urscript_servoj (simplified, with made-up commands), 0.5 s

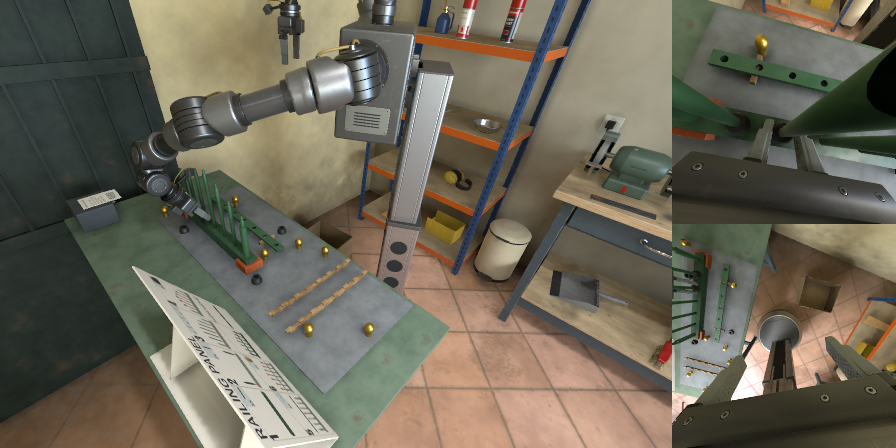R joints 156 17 -125 129 -41 42 -159, 361 -138 506, 0 0 -100, 0 -100 0, 110. L joints 74 22 -119 45 -55 47 -2, 551 245 66, -30 -48 -82, -85 53 0, 29. Torso joints 906. Base. Camera -37 1026 710, 14 -79 -60, -98 -21 6
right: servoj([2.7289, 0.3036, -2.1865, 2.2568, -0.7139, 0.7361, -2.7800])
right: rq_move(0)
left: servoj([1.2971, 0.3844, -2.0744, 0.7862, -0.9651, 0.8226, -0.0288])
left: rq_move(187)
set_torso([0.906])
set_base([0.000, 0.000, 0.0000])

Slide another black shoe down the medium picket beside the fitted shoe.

left: servoj([1.2887, 0.3742, -2.0850, 0.7647, -0.9578, 0.8359, -0.0328])
left: rq_move(153)
set_base([0.000, 0.000, -0.0003])
